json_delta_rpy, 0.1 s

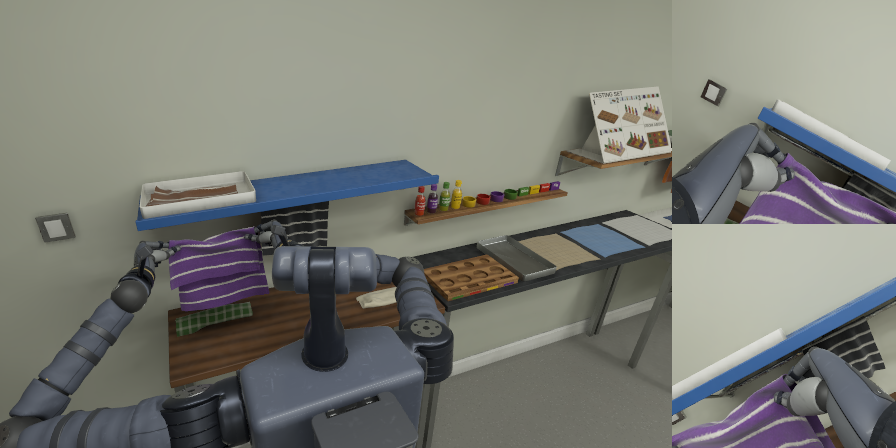R 592 29 1263, 62 74 -25, 77 -54 32, 0, tips 14 41 125, 16 52 126, 6 45 62, -10 43 56, -22 42 51. L 594 232 1265, 60 -76 -26, -79 -52 -31, 0, tips 15 -40 125, 16 -52 126, 7 -45 63, -10 -43 56, -22 -42 51. Base. Camera -455 174 1816, 83 -32 -45, -37 -93 -1

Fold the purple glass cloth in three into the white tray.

{"right": {"position": {"x": 0.4, "y": 0.3, "z": 8.6}, "grip": 0.01}, "left": {"position": {"x": 0.2, "y": 0.0, "z": 7.9}}}
